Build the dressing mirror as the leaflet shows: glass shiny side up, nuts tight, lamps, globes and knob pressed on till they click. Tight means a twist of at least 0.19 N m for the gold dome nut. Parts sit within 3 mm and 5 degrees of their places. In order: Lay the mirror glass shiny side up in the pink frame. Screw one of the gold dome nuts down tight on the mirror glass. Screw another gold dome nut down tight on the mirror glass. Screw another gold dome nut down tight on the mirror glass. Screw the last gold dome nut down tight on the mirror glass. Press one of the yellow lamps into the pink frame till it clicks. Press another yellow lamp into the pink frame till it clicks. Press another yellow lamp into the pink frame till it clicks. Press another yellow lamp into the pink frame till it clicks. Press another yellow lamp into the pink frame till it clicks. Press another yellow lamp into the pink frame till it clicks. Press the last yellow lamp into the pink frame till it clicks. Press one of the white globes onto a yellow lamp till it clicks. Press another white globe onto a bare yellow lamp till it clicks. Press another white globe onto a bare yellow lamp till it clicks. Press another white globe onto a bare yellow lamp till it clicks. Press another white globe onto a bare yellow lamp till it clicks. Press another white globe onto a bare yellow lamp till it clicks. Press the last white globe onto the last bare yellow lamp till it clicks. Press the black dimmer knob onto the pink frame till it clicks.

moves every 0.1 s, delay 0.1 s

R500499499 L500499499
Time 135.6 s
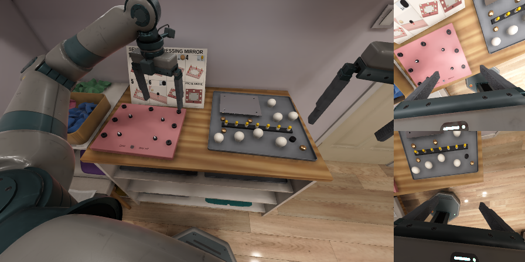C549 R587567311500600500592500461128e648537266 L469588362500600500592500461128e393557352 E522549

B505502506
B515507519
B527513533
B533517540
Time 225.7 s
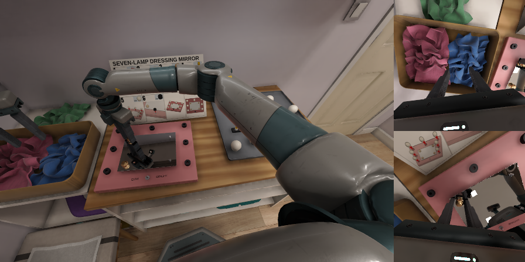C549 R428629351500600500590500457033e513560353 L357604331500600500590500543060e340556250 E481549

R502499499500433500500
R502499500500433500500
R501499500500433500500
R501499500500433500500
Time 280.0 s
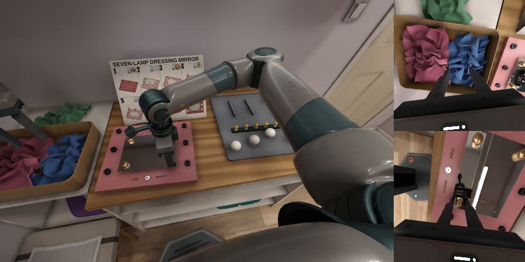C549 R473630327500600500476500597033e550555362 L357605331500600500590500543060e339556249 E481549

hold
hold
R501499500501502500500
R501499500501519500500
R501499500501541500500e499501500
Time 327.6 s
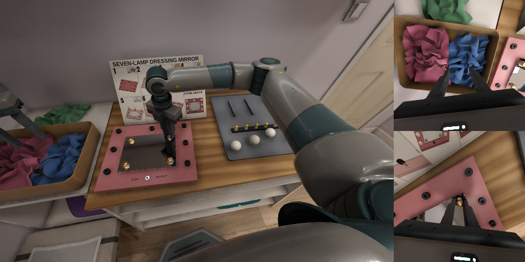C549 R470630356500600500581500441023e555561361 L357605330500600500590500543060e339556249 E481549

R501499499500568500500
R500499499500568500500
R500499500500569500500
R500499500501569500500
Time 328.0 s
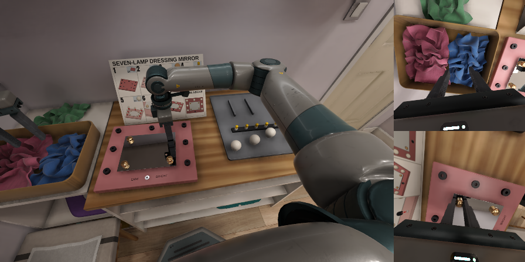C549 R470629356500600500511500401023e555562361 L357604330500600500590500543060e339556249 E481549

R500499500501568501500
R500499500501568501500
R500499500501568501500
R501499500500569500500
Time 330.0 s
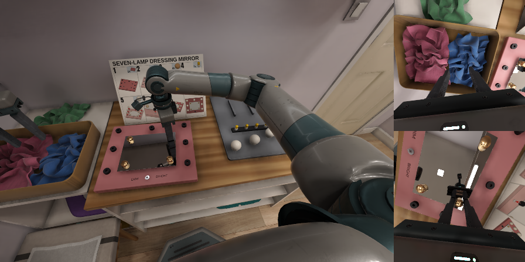C549 R470629357500600500466500594038e554574359 L357604331500600500590500543060e339556249 E481549

hold
hold
hold
hold
hold
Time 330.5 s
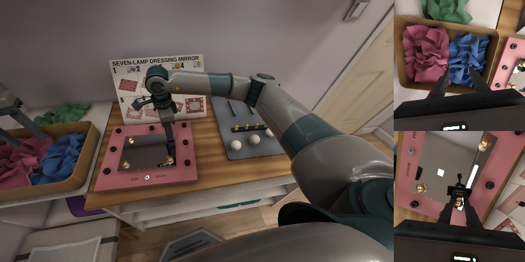C549 R470629356500600500465500594033e554573359 L357604331500600500590500543060e339556249 E481549

R502499499500499500500
R502499499500492500500
R501499499500483500500
R501499499500465501500
R501499500500449501500e502489502
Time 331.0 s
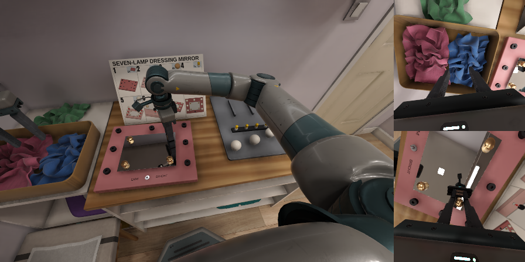C549 R470629356500600500457500590033e554573359 L357604331500600500590500543060e339556249 E481549

R501499500501438500500
R501498500501435500500
R501499499500434500500
R501499500500434500500
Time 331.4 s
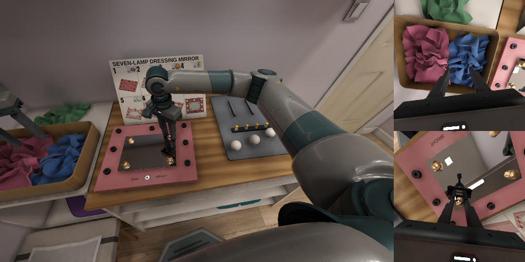C549 R470630356500600500410500544033e554570360 L357604331500600500590500543060e339556249 E481549

R501499500500434500500
R501499499500433500500
R502499499500433500500
R502499499500433500500
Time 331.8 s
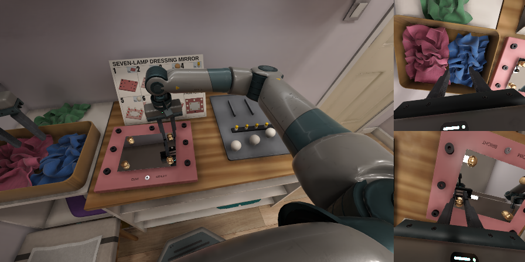C549 R470629356500600500406501465033e554567360 L357604331500600500590500543060e339556249 E481549

R501499500500434501500
R501499499500434500500
R501499499500434500500
R501499499500433500500
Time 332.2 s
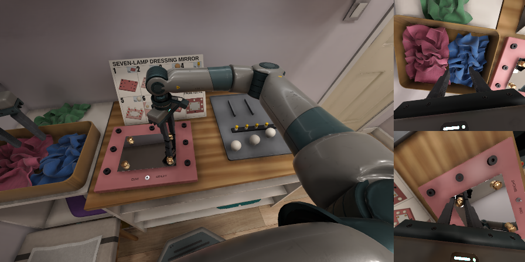C549 R470629356500600501461501408033e555565361 L357604331500600500590500543060e339556249 E481549

R501499499499433500500
R501499500500433500500
R501499500500434500500
R501499499500434500500
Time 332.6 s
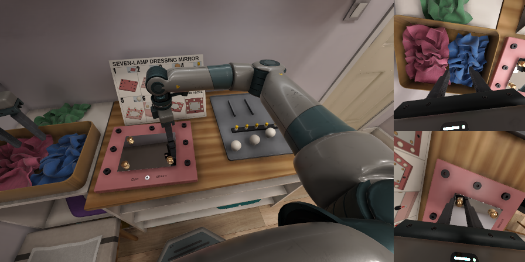C549 R470629356500600500540500409033e555563361 L357604331500600500590500543060e339556249 E481549

R501499499500434500500e500491501
R501499499500433500500
R501499500500433500500
R501499499500433500500
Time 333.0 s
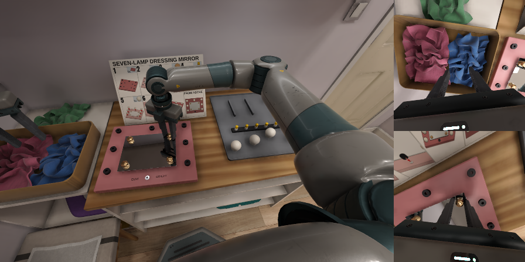C549 R470629356500600500594500466033e555560361 L357604331500600500590500543060e339556249 E481549

R501499499500434500500
R501499499500434500500
R501499500500434500500
R501499500500433500500
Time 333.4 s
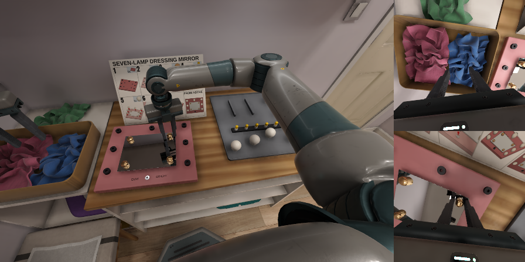C549 R470629356500600500589500545033e555558361 L357604331500600500590500543060e339556249 E481549

R501499500500433500500
R502499499501437500500
R502499499501456500500
hold
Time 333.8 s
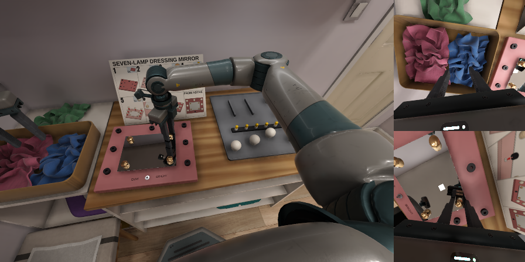C549 R470629356500600500530500596033e555557361 L357604331500600500590500543060e339556249 E481549

R501499500500493500500
R501499499500499500467
hold
hold
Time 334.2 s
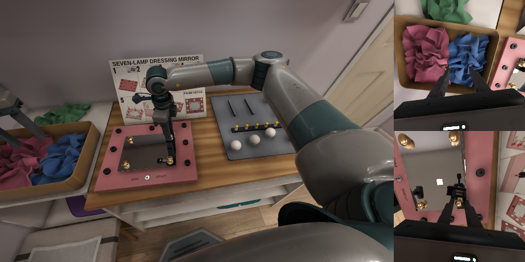C549 R470629356500600500510500599024e555557361 L357604331500600500590500543060e339556249 E481549

hold
R501499500500504500500
R501499500500522500500
R501499500500544500500
R501499500500559500500e500501500
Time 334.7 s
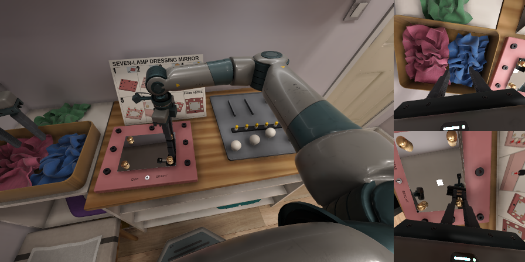C549 R470629356500600500518500598023e555557361 L357604331500600500590500543060e339556249 E481549

R501500500500565500500
R501499499500566500500
R501499499500566501500
R501499499500566501500
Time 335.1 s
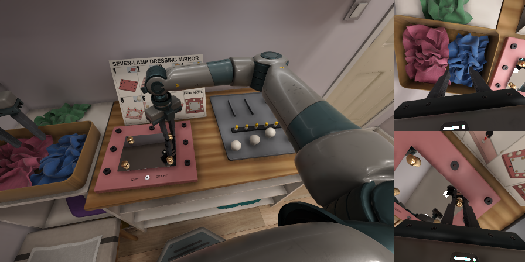C549 R470629356500600500580500560023e555558361 L357604331500600500590500543060e339556249 E481549

R501499499500567500500
R501499499500567500500
R501499499500567500500
R501499499500566500500
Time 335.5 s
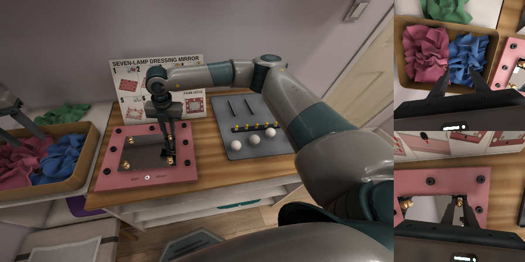C549 R470629356500600500598500483023e555560361 L357604331500600500590500543060e339556249 E481549

R501499500500566500500
R501499500500566500500
R501499500500567500500
R501499499501567501500
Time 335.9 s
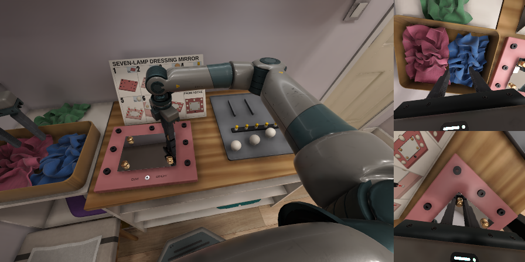C549 R470629356501600500556499417023e555562361 L357604331500600500590500543060e339556249 E481549

R501500500501568501500
R501500500500568500500
R501500499500564500500
R501499500500545500500
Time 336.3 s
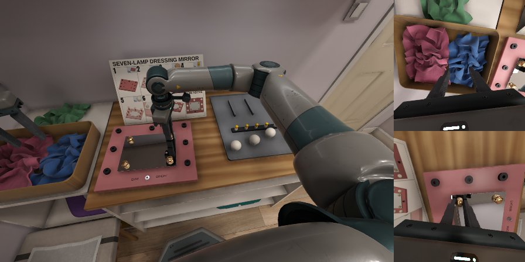C549 R470629356500600500478500402024e555564361 L357604331500600500590500543060e339556249 E481549

hold
hold
hold
hold
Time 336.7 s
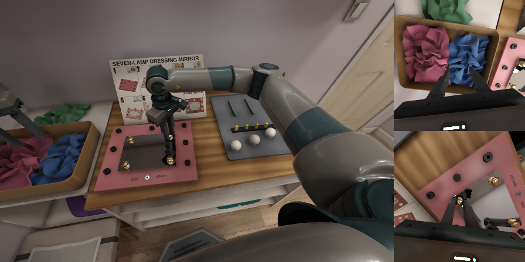C549 R470629356500600500443500418024e555566361 L357604331500600500590500543060e339556249 E481549

R501499499500501500514
R501499499500501500513
hold
hold
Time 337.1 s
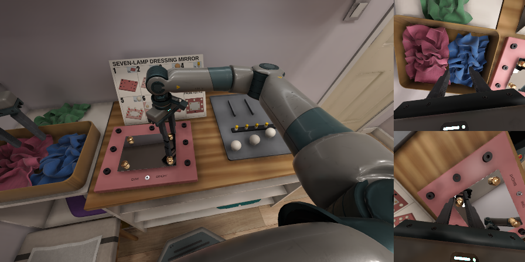C549 R470629356500600500443500418037e555566361 L357604331500600500590500543060e339556249 E481549

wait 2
R501492500
R500484499
R496476499500497500500e493482502
R490475497500492500500e486483501
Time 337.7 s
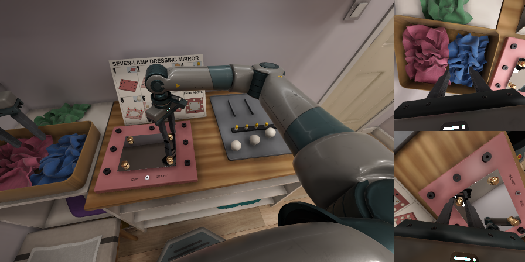C549 R470627356500600500442500418037e555564361 L357604331500600500590500543060e339556249 E481549

R481481497501486500500e477488500
R473491496500481500500e471494499
R469497495500478500500
R467498496500477500500
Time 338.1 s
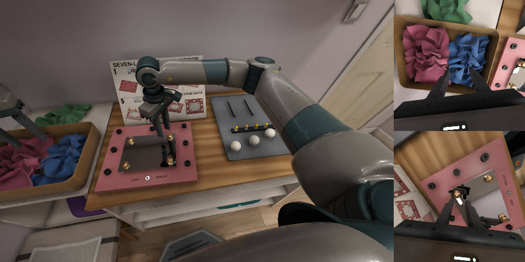C549 R464622356500600500455500411037e548560361 L357605331500600500590500543060e339556249 E481549

R467498495500477501500
R467499495500477501500
R467499495500477501500
R467499495501477500500
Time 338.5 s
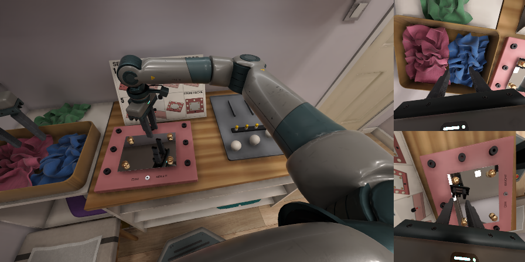C549 R452621354500600500481500402037e537559360 L357604331500600500590500543060e339556249 E481549

R467499495501477500500
R468499495501477501500
R471499496500477501500
R475500497500477501500
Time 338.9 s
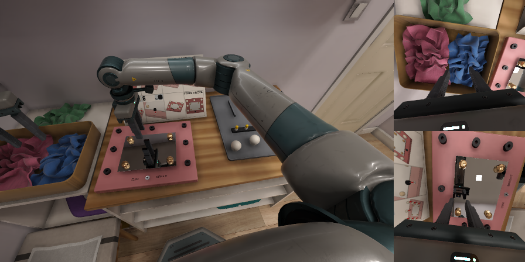C549 R440621353501600500510500400037e525558357 L357605331500600500590500543060e340556249 E481549

R478501497500480501500
R480503497501485501500
R484504497501491500500
R489506498
